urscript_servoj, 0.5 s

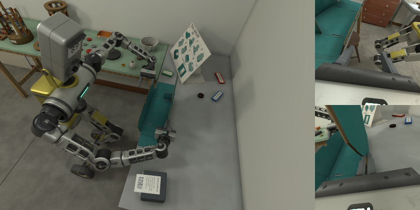R joints 54 7 -37 55 -77 70 -76, 560 63 54, -2 96 -26, 100 3 3, 2. L joints 76 90 -101 92 -23 77 -111, 336 340 25, 2 -90 -43, -100 -2 0, 74. Torso joints 269. Base. Camera 572 -483 907, -10 61 -79, 97 24 7
servoj([0.9392, 0.1277, -0.6454, 0.9619, -1.3353, 1.2197, -1.3285]) # right
rq_move(250) # right
servoj([1.3275, 1.5623, -1.7564, 1.6011, -0.3991, 1.3424, -1.9430]) # left
rq_move(84) # left
set_torso([0.269])
set_base([0.000, 0.000, 0.0000])

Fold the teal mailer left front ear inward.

servoj([0.9411, 0.1279, -0.6458, 0.9634, -1.3361, 1.2218, -1.3245]) # right
rq_move(255) # right
servoj([1.4849, 1.3456, -1.8945, 1.4359, -0.3357, 1.3151, -1.9062]) # left
set_torso([0.266])
